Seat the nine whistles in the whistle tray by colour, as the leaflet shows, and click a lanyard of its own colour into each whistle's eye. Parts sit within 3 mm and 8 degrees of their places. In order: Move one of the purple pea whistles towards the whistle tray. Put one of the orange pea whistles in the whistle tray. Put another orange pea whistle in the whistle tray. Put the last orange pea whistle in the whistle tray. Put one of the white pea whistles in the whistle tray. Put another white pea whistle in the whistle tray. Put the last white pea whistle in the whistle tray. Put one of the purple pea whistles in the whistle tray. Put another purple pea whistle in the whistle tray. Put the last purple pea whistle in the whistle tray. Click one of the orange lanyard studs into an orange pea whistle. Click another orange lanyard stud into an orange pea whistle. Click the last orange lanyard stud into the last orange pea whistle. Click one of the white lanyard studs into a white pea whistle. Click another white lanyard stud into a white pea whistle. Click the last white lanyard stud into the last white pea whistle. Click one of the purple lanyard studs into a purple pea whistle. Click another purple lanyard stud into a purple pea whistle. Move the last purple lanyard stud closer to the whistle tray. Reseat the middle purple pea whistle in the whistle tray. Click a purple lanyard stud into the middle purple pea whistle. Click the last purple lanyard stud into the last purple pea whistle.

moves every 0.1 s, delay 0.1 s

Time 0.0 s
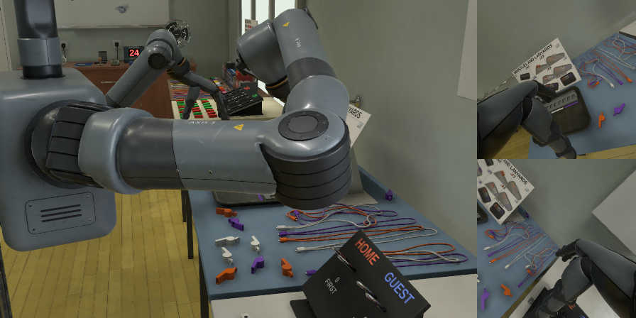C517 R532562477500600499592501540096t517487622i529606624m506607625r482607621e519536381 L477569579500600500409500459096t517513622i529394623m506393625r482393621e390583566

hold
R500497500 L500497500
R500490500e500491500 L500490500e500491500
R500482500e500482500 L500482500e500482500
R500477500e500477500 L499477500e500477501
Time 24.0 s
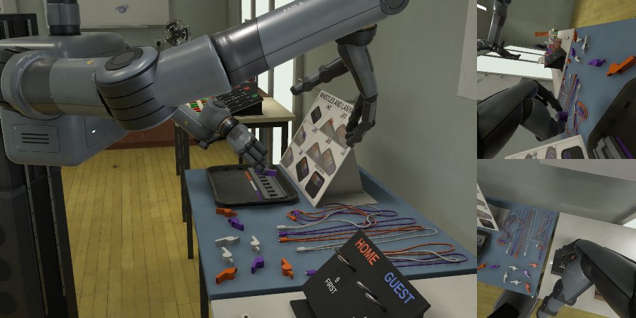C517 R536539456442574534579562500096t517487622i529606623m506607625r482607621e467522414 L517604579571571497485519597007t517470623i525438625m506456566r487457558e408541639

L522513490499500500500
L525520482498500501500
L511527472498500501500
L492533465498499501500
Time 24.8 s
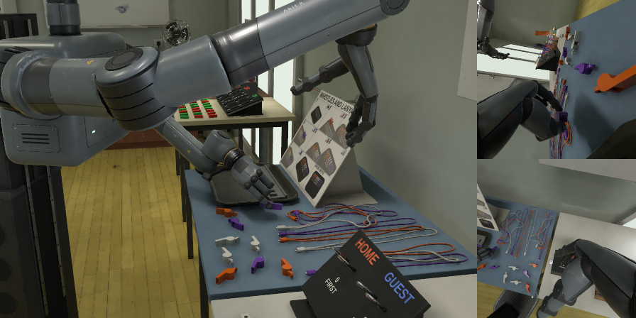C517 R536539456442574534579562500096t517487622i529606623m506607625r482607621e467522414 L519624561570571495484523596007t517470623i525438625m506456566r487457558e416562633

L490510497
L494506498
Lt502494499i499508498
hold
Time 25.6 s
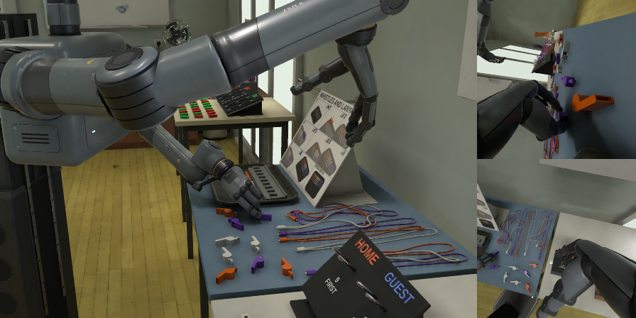C517 R537539456442574534579562500096t517487622i529606623m506607625r482607621e467522414 L513629560570572494485523596008t517471624i525438625m506456566r487457558e410566630

Lt500501500i500499500
L500500500500500500500t500501500i500499500
Lt500502500i500498500
L501499500t500502500i500497500
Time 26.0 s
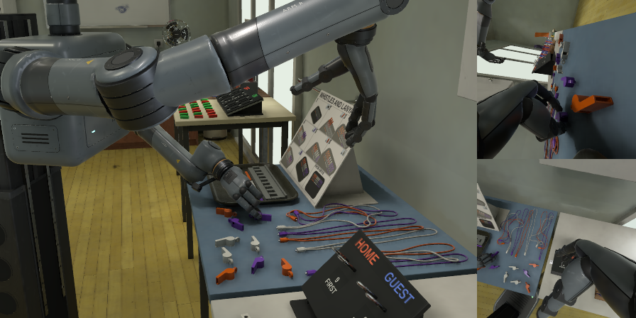C517 R536539456442574534579562500096t517487622i529606623m506607625r482607621e467522414 L513629560570571494485523596010t517473624i525437625m506456566r487457558e409566630

L504496501t500505500i501494500m500500501r500501501
L508491502500501500500t500510500i501489500m500500505r500501504
L509484503501507500500t500515500i502485500m500500506r500502506
L508479505501515500500t500517500i502483500m500500506r500501506
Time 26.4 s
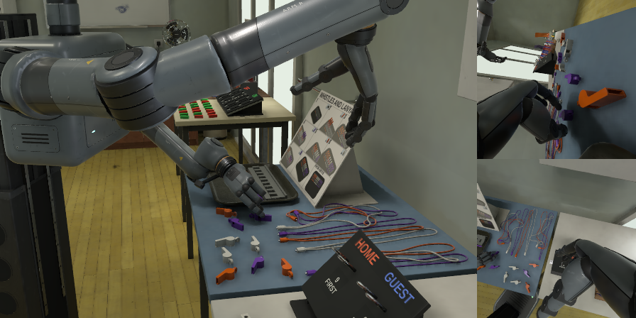C517 R536539456442574534579562500096t517487622i529606623m506607625r482607621e467522414 L515627560570571493487523596021t517479624i526429625m506456568r487458560e412564631

L500481506501524499500t500519500i502482500m500500505r500501505
L491485507501532498500t499513500
L486488508501536498500
L486491508501537498500
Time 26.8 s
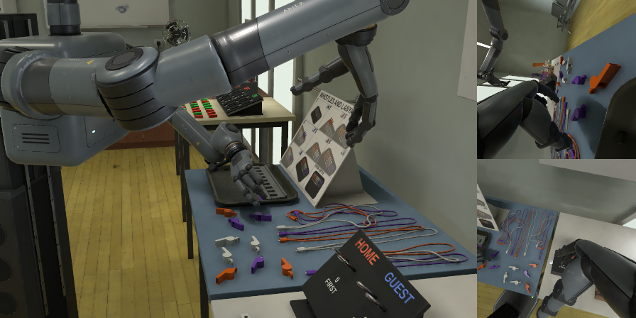C517 R537539456442574534579562500096t517487622i529606623m506607625r482607621e467522414 L515619561565570472519521596048t517498624i527410626m506456574r487460566e422551638

L486495507501536497500
L487496508501536497500
L486497508501537498500
L486497507500537498500
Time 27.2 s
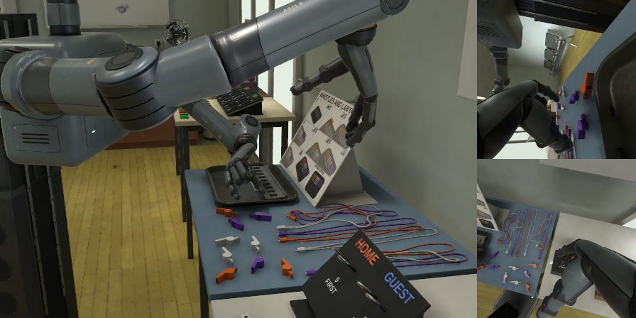C517 R537539456442574534579562500096t517487622i529606623m506607625r482607621e467522414 L508616564544569442567517572052t516500624i528408625m506456575r487460566e435546639

L487498506500537498500
L487499505500537498500
L485501505499537498500
L484503504499536498500
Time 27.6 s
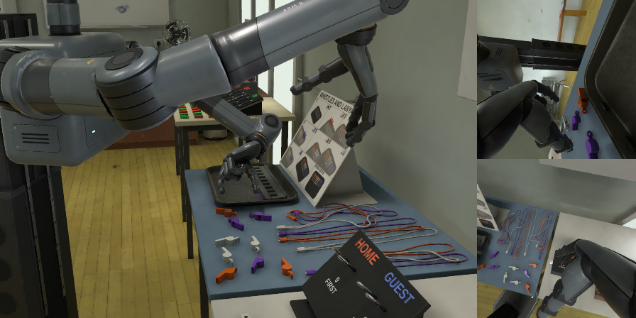C517 R537539456442574534579562500096t517487622i529606623m506607625r482607621e467522414 L500615566505567426597514520052t516500624i528408625m506456575r487460566e448549635

L486506503499534498500
L488509502499529499500
L491509500499520500500
L495507499500511500500
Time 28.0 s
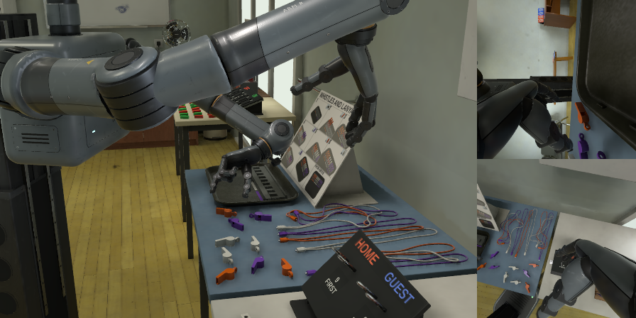C517 R537539456442574534579562500096t517487622i529606623m506607625r482607621e467522414 L493617568476566429597512478052t516500624i528408625m506456575r487460566e458554630

hold
L499501500500501500500
hold
hold
hold
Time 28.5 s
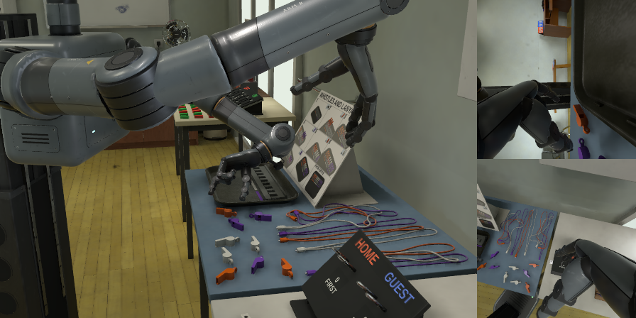C517 R536539456442574534579562500096t517487622i529606623m506607625r482607621e467522414 L492619568469566431594512468052t516500624i528408625m506456575r487460566e460555628

L500503498
L500507497
L500514496
L499519496499500499500
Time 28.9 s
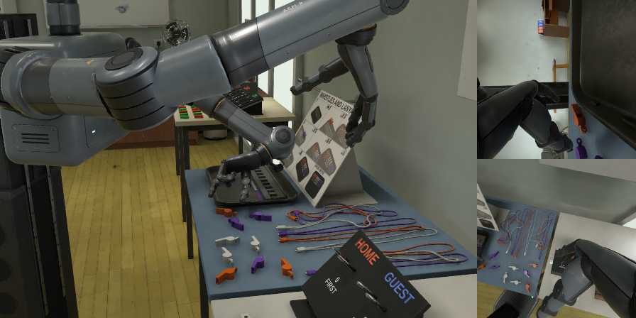C517 R536539456442574534579562500096t517487622i529606623m506607625r482607621e467522414 L492621567469566432594512468052t516500624i528408625m506456575r487460566e461556627

L500519497
L500517498
L500512499
L500507500
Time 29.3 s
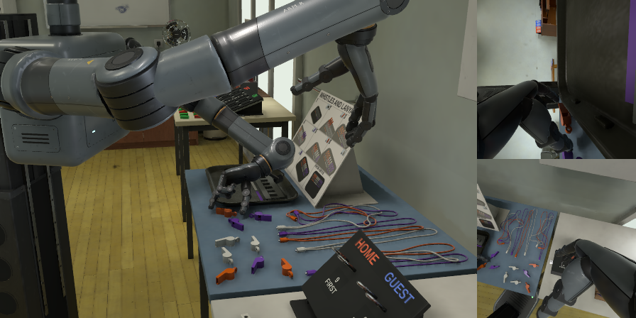C517 R537539456442574534579562500096t517487622i529606623m506607625r482607621e467522414 L492629566469565431594511468052t516500624i528408625m506456575r487460566e461560625

L500503500
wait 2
Li500501500
Lt500494500i499507500
Lt500490500i499510500
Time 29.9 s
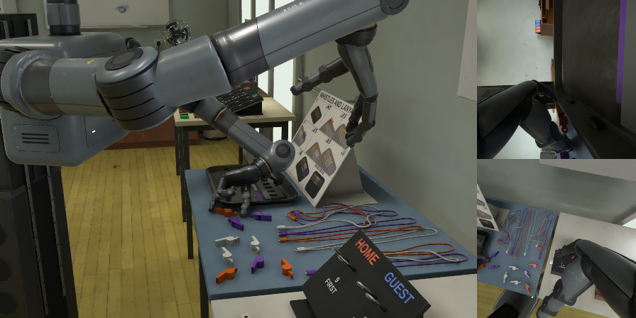C517 R537539456442574534579562500096t517487622i529606623m506607625r482607621e467522414 L492630566469566431594511468052t516500624i528409625m506456575r487460566e462561624

Li499510500
Lt501492500i500503500
Lt500502500
Lt501501500i500501500m500500499r500500499
Li500503500m500500498r500500498
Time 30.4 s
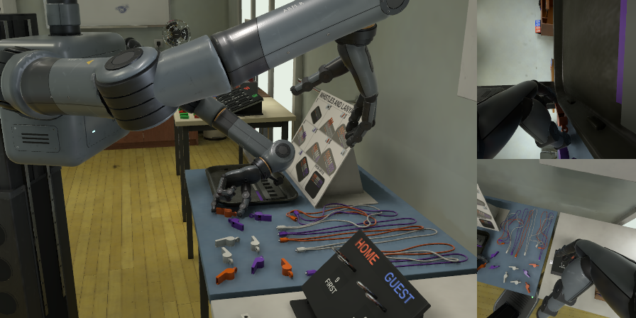C517 R537539456442574534579562500096t517487622i529606623m506607625r482607621e467522414 L492630566469566431594511468040t516492624i527416625m506456575r487460566e462561624

Li500502500m500500497r500500497
hold
Lt500499500
Lm500500499
L500495500
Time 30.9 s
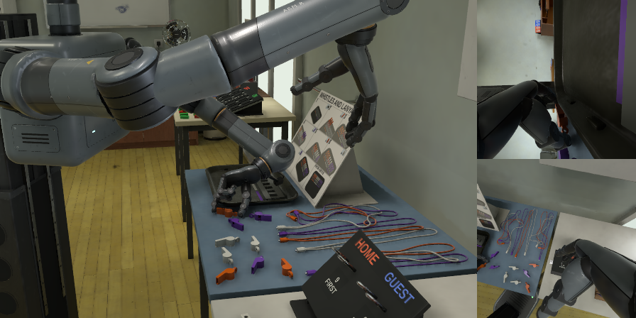C517 R537539456442574534579562500096t517487622i529606623m506607625r482607621e467522414 L492630566469566431594511468041t517494624i527417625m506456572r487460564e462561624

L500488501500498500500
L499478504503491499500
L500471508507484498500
L502473516511476498500
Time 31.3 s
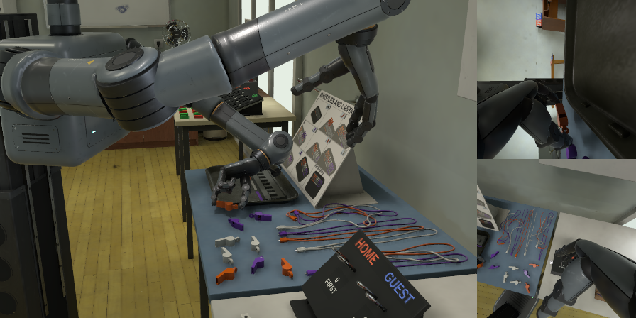C517 R537539456442574534579562500096t517487622i529606623m506607625r482607621e467522414 L492623567477568431597510477041t517494624i527417625m506456571r487460564e459558627

L505480523513469499500
L506488526514467501500
L507493526513467502500
L508496524513467504500
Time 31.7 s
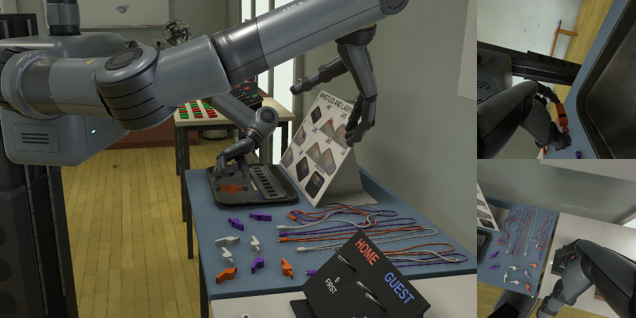C517 R536539456442574534579562500096t517487622i529606623m506607625r482607621e467522414 L495616577506582443597509524041t517494624i527417625m506456571r487460563e448541637

L507497523513467506500
L507498522512467508500
L508498521511468509500
L508499521510468510500
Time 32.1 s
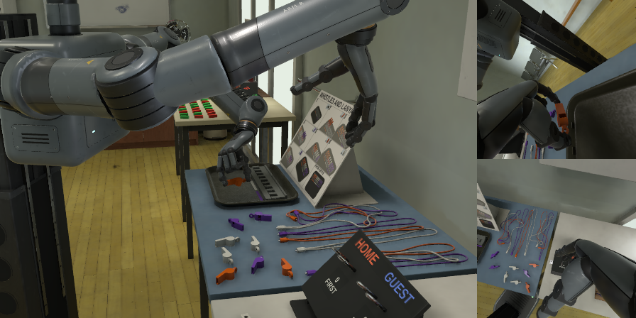C517 R536539456442574534579562500096t517487622i529606623m506607625r482607621e467522414 L499615588520592467572509569041t517494624i527417625m506456571r487460563e442525639

L509499521509467511500
L509500521507467512500
L509500520506468512500
L509500521504468513500
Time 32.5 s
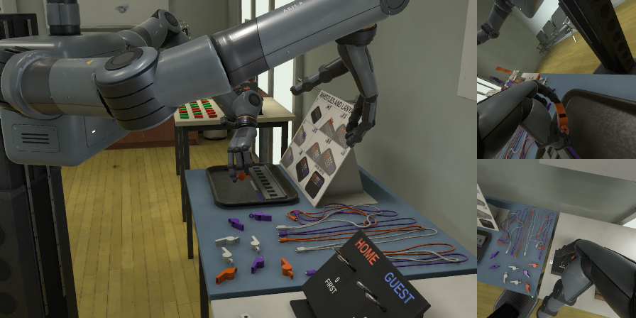C517 R537539456442574534579562500096t517487622i529606623m506607625r482607621e467522414 L502615597516598486534508594041t517494624i527417625m506456571r487460563e442513637

L509500522502467514500
L510500522500467514500
L510500522499468514500
L510500523497468513500
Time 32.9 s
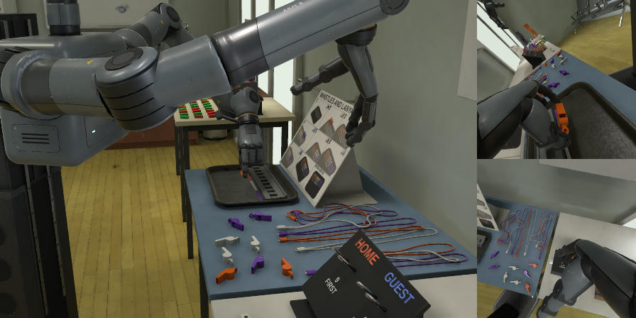C517 R537539456442574534579562500096t517487622i529606623m506607625r482607621e467522414 L506615608497600493477506597041t517494624i527417625m506456571r487460563e443508636

L509501523495468512500
L509501524493467512500
L509501525492467511500
L508501526491468510500
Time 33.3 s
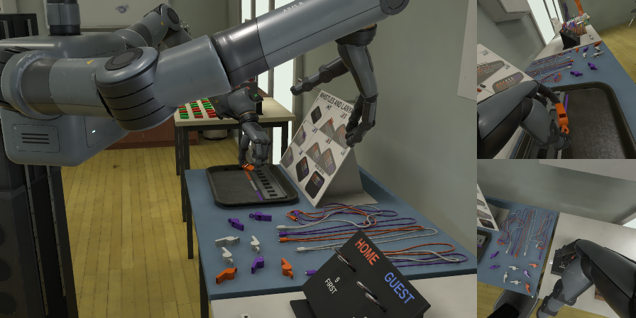C517 R537539456442574534579562500096t517487622i529606623m506607625r482607621e467522414 L510615618484596479432505573041t517494624i527417625m506456571r487460563e443509636

L508501526490468508500
L508502527488467507500
L508502528488467505500
L508504530487467504500
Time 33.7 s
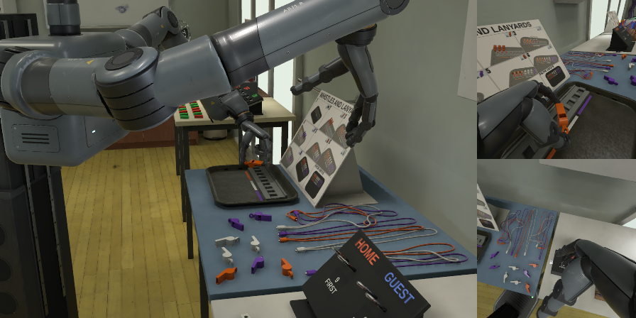C517 R537539456442574534579562500096t517487622i529606623m506607625r482607621e467522414 L514615629489589455405504531041t517494624i527417625m506456571r487460563e442510637

L508505530487468502500
L507509528488471500500
L506511524490475499500
L504511516493482499500t499499500
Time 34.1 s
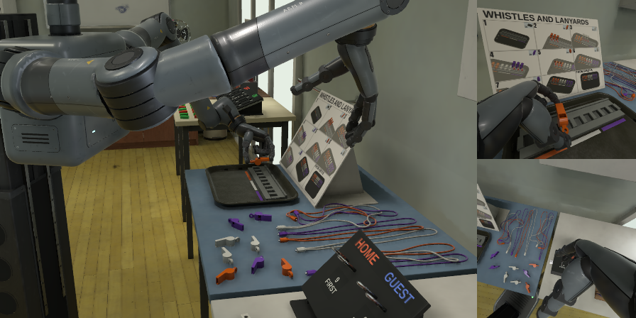C517 R537539456442574534579562500096t517487622i529606623m506607625r482607621e467522414 L518617641511578438401502485041t517494624i527417625m506456571r487460563e439514638

L502508507497490499500
L501504501
Lt500499500
Lt501499500
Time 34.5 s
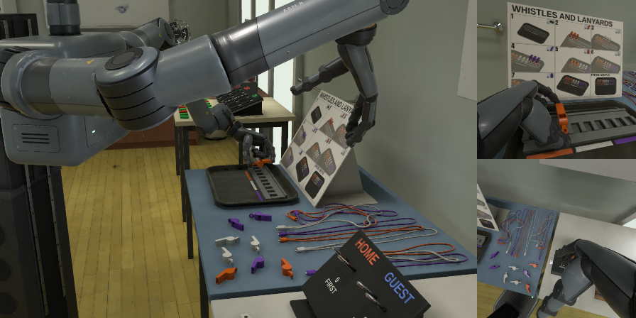C517 R537539456442574534579562500096t517487622i529606623m506607625r482607621e467522414 L519620644520575437404502471041t516494624i527417625m506456571r487460563e438518639

hold
hold
L500502498
L501506497500501500500
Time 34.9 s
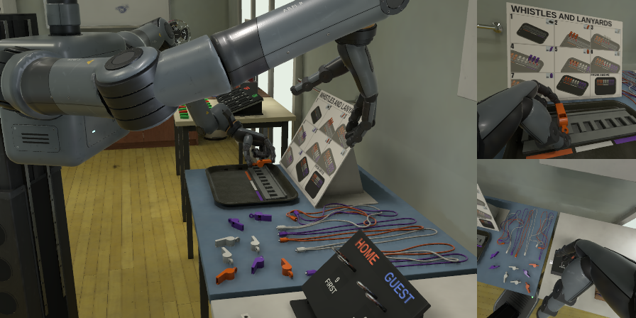C517 R537539456442574534579562500096t517487622i529606623m506607625r482607621e467522414 L519620644520575437404502472041t517494624i527417625m506456571r487460563e438518639

L502511496500502501500
L502515497
L501513498
L500510499
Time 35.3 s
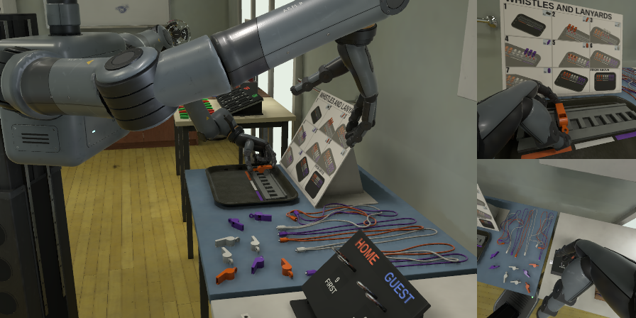C517 R537539456442574534579562500096t517487622i529606623m506607625r482607621e467522414 L519625643518575437404501474041t517494624i527417625m506456571r487460563e436524640

L500506499504500501500
L500504499508501501500
L500502499509500501500
L500502499508500501500e496494500
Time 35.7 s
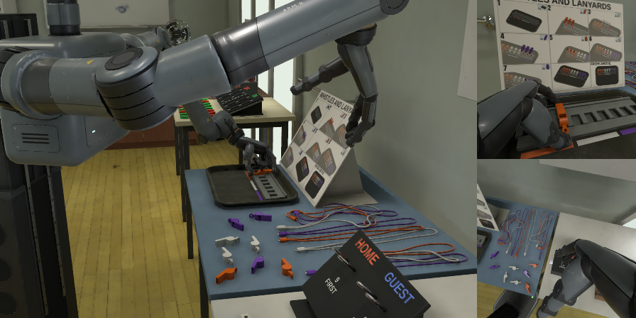C517 R536539456442574534579562500096t517487622i529606623m506607625r482607621e467522414 L519628643518580442403502474041t518494624i527417625m506456571r487460563e436525640

L500502499505500501500i500501500
hold
hold
hold
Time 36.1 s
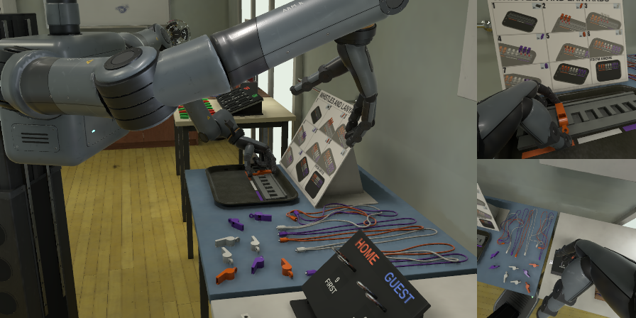C517 R536539456442574534579562500096t517487622i529606623m506607625r482607621e467522414 L519629642517583447404503474042t518495624i527417625m506456571r487460563e435523640

hold
hold
Lt499501500i500496500m500500502r500500501
Lt500504500i501492500m500500503r500500503
Lt499505500i501490500m500500504
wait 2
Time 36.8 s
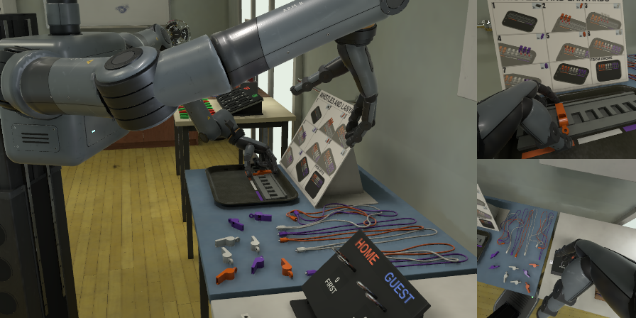C517 R536539456442574534579562500096t517487622i529606623m506607625r482607621e467522414 L519629642517583447404503474047t517497624i527412626m506456573r487460565e435523640

L500495500
L502489499500501500500
L504480496501503500500
L505473490503505501500
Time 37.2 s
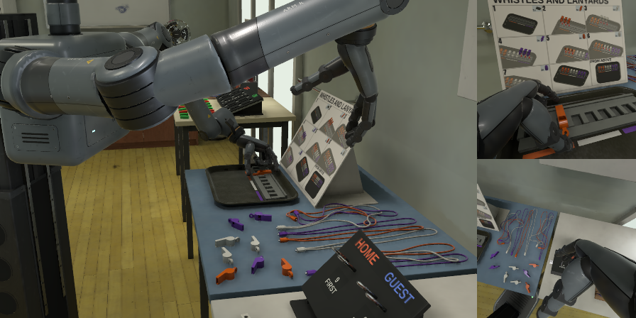C517 R536539456442574534579562500096t517487622i529606623m506607625r482607621e467522414 L520626642517583447403503474052t517500624i528407625m506456575r487460566e436521640

L505472470507511501500
R500500499 L504476450510517501500
L504484439512521500500
L503491435513523499500
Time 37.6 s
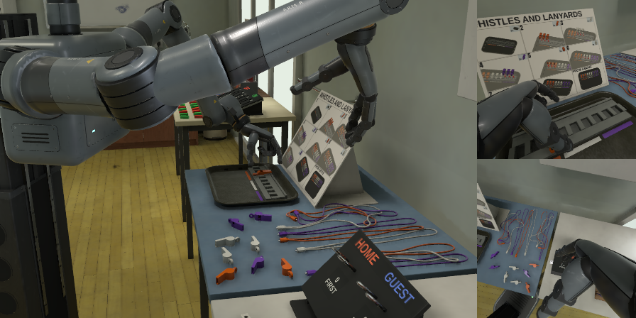C517 R536539456442574534579562500096t517487622i529606623m506607625r482607621e467522414 L522617634510587452401504487052t516500624i528407625m506456575r487460566e446503633

L502496434514525498500
L502498437514526497500
L501498452510521497500
L501498468506514497500
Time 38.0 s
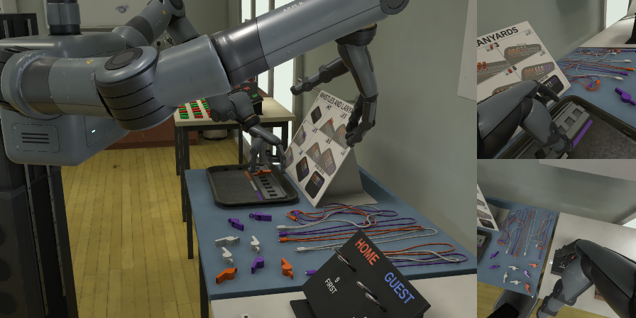C517 R536539456442574534579562500096t517487622i529606623m506607625r482607621e467522414 L523614603497596473404505528052t516500624i528407625m506456575r487460566e447500631

L501499475505511497500
L500500477505511497500
L500500476505511497500
L500500467506514495500e495526510
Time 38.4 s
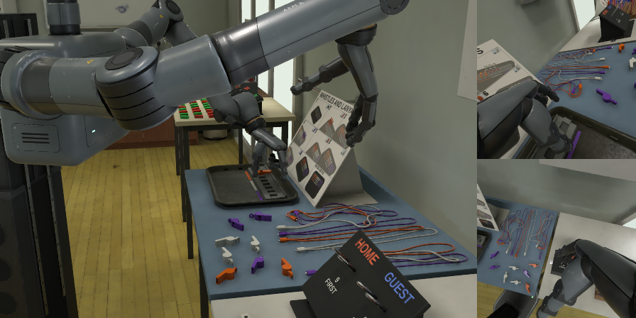C517 R537539456442574534579562500096t517487622i529606623m506607625r482607621e467522414 L524613591497598482412505546052t516500624i528407625m506456575r487460566e445505634

L500499451509522491500e499541510
L501499438511528488500
L501499434511531486500
L499500436509530485500
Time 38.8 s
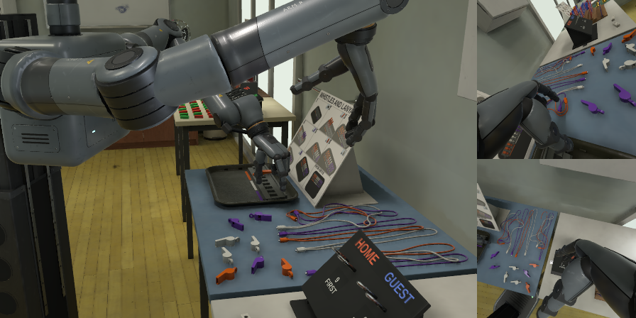C517 R536539456442574534579561500096t517487622i529606623m506607625r482607621e467522414 L524613571506600496431507572052t516500624i528407625m506456575r487460566e444523639

L499499436507530483500
L497500436505530483500
L494500438503530483500
L488501439501529483500
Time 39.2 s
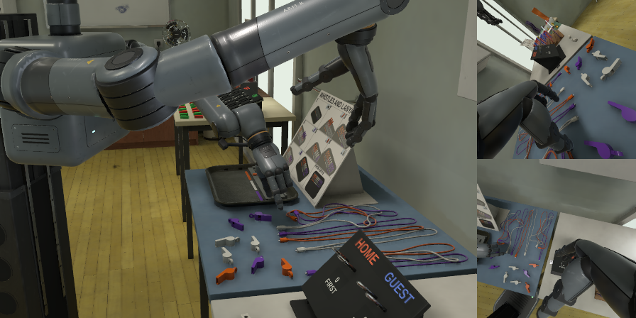C517 R537539456442574534579562500096t517487622i529606623m506607625r482607621e467522414 L524613543529596500472508596052t516500624i528407625m506456575r487460566e453546634

L481501441499527483500
L475501443497525485500
L470500446496523487500
L466501449495521488500
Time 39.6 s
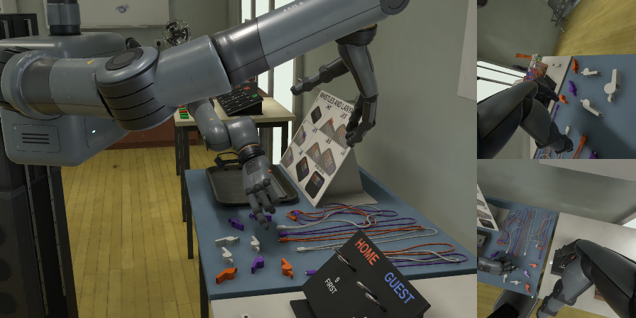C517 R537539456442574534579562500096t517487622i529606623m506607625r482607621e467522414 L518613515549586484516509598052t516500624i528407625m506456575r487460566e461559625

L462502452495519490500
L461505456495517492500
L464509462495514493500
L471511472496510495500
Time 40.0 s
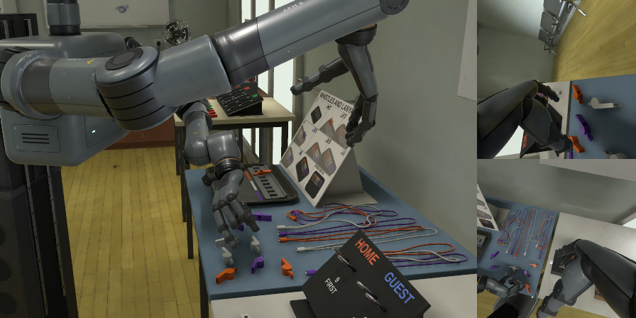C517 R537539456442574534579562500096t517487622i529606623m506607625r482607621e467522414 L504614496554577466542510590052t516500624i528407625m506456575r487460566e465570616

L482510485498506498500
L492507494499503499500
hold
hold
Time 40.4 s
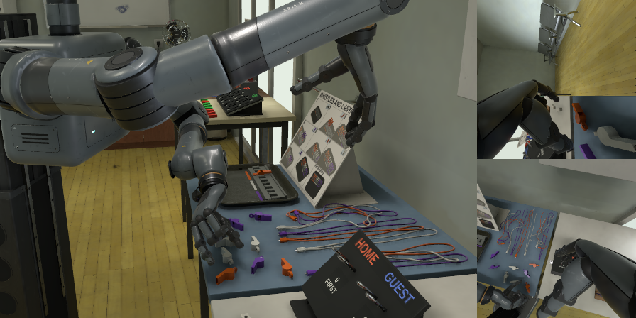C517 R536539456442574534579562500096t517487622i529606623m506607625r482607621e467522414 L493618485554571455555510583052t516500624i528407625m506456575r487460566e464576611

L500500501
hold
hold
L501503499
L501507498
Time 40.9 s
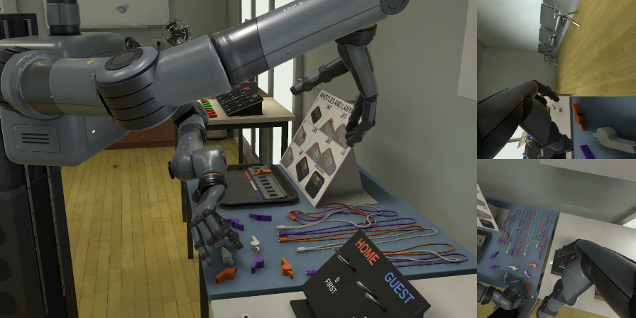C517 R537539456442574534579562500096t517487622i529606623m506607625r482607621e467522414 L493619485554571455555511583052t516500624i528407625m506456575r487460566e464576611

L501514497
L502519497499500499500
L502519498
L501516499
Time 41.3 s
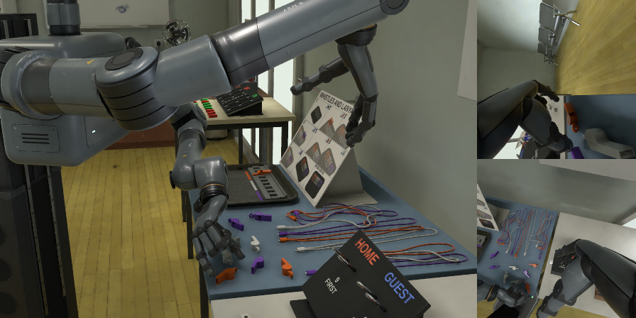C517 R537539456442574534579562500096t517487622i529606623m506607625r482607621e467522414 L494625483555571455555511583052t516500624i528407625m506456575r487460566e463578610

L500511500
L499507500
hold
L500501500
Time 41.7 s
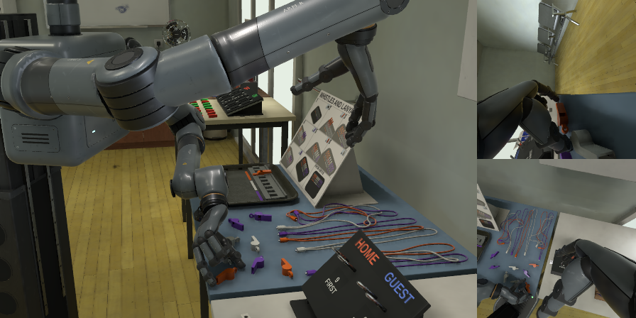C517 R537539456442574534579562500096t517487622i529606623m506607625r482607621e467522414 L494630483555570455555511583052t516500624i528407625m506456575r487460566e461580608

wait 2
Lt501498500i500501500
Lt500493500i499506500
Lt500489500i499510500
Lt500489500i499510500
Lt501500500i500499500
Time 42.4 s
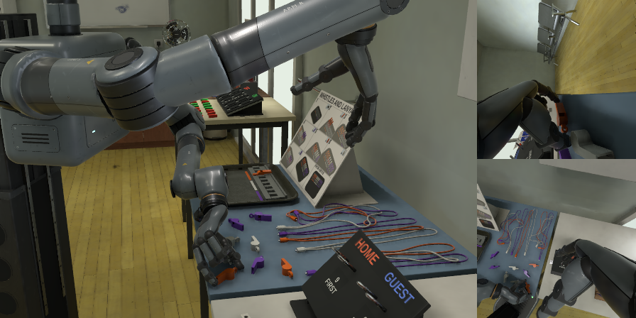C517 R537539456442574534579562500096t517487622i529606623m506607625r482607621e467522414 L494630483555570455555511583041t516493624i527415625m506456575r487460566e461580608

Lt501500500i500499500m500500498r500500499
Lt501499500i500501500m500500497r500500498
Lt500498500r500500497
Lm500500498
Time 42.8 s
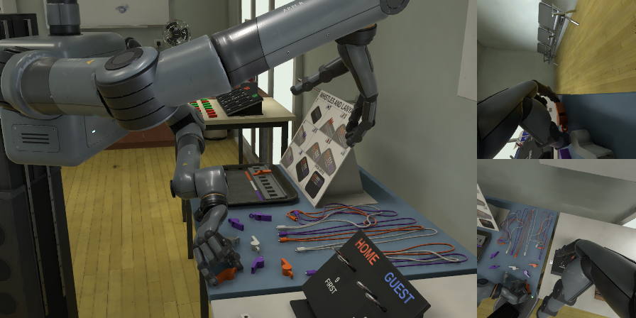C517 R537539456442574534579562500096t517487622i529606623m506607625r482607621e467522414 L494630483555570455555511583041t517492624i527414625m506456574r487460566e461580608

hold
Lm500500499
hold
L501496500
L503491500
L508483500501498501500
